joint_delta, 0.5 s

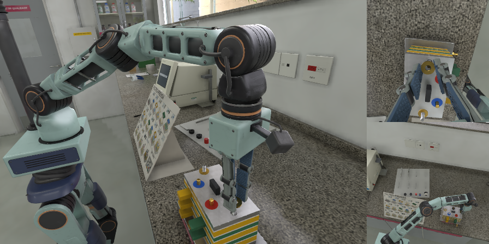R joints 35 63 -49 44 43 86 2, 449 -519 189, 0 1 -100, -93 -38 -1, 26. Torso joints 450. Base. Camera 268 -787 498, 27 87 -41, 95 -32 -7

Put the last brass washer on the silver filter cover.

R495512506520499475494490
